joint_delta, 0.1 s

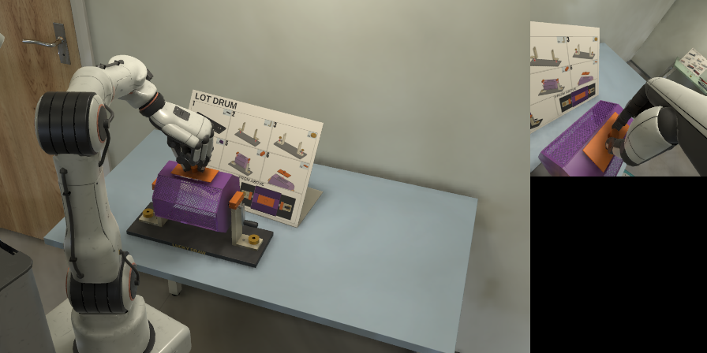R joints -34 -6 117 -66 88 84, 488 117 240, 6 0 -100, 48 -88 2, 6, tips 22 45 176, 23 81 179, 10 64 89, -15 61 79, -31 59 73. Torso joints 414. Base. Camera -487 -734 1116, 68 45 -58, 56 -83 1

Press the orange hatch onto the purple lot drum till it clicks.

R499504504501492509494t502512497i502488496m500500500r500500499l501500501
